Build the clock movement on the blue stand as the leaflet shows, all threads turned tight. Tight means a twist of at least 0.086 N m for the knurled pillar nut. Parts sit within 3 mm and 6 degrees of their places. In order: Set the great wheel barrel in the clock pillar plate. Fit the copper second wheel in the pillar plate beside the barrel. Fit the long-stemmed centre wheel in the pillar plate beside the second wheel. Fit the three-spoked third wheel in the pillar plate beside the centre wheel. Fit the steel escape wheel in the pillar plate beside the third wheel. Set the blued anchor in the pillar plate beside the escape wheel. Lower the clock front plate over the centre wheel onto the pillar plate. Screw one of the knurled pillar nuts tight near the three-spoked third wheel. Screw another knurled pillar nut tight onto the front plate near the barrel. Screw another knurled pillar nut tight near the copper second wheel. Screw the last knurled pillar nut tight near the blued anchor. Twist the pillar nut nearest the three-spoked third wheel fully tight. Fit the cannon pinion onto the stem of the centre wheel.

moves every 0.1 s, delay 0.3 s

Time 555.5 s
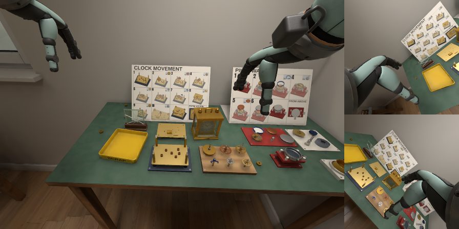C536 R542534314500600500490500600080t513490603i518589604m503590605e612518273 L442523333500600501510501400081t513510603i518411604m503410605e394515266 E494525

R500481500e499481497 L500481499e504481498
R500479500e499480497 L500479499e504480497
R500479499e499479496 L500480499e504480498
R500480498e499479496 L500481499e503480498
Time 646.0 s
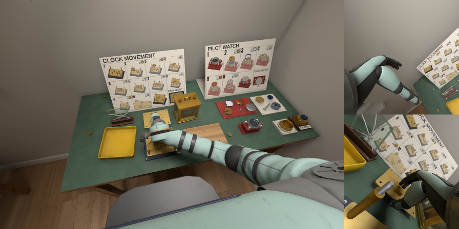C555 R480656348495596528481472594045t513511605i517569605m503569605e557616286 L426522352500600500520500402081t513510603i518411604m503410605e393509273 E488553

Rt500501500i500499500m500499500
Rt500505500i500495500m500495500
hold
Ri500495500m500495500
Rt500504500i500495500m500495500
Rt500504500i500495500m500495500
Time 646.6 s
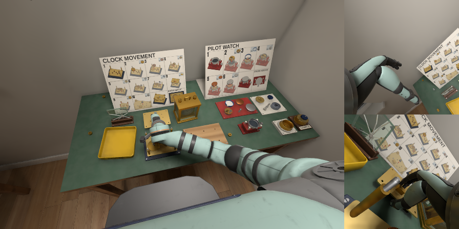C555 R480657347494596527481472594042t513512605i517567605m503567605e557616286 L426522352500600500520500402081t513510603i518411604m503410605e393509273 E488553

Rt500499500i500496500m500495500
Rt500503500i500499500m500499500
R501499499t501516496i500491498m500496498
Rt502528491i500484495m500492497
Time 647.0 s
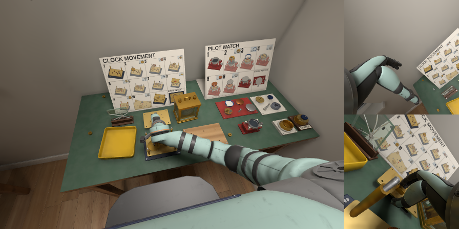C555 R480657348494596528481472594032t513515605i517560605m504560606e557616286 L426522352500600500520500402081t513510603i518411604m503410605e393509273 E488553

Rt503532488i500480493m500489496
hold
Rt503531489i499479493m500487496
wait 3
R501498499501500497500
R500496499501500494500
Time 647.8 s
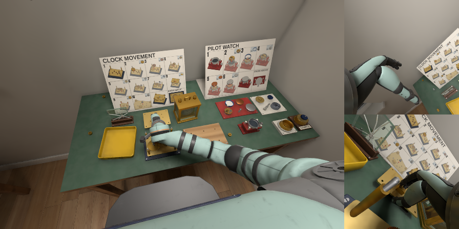C555 R480657347495596527481472594028t513519604i518559605m503560605e557616286 L426522353500600500520500402081t513510603i518411604m503410605e393509273 E488553

R499493499500500494500
R499488499500500495500e495497505
R500480499501500497500
R501474498
